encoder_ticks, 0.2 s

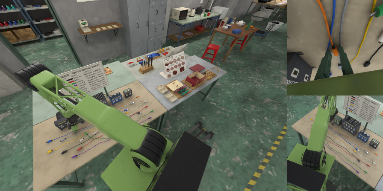R joints -11 72 105 -79 -20 7, 794 220 5, 4 34 -94, -99 13 0, 23. Torso joints 924. Base. Camera -12 133 1062, 40 -52 -75, -79 -61 0
1926,2870,3246,1153,1825,2130,23,924,0,0,2048

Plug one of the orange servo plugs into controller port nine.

1924,2870,3248,1168,1830,2115,0,924,0,0,2048
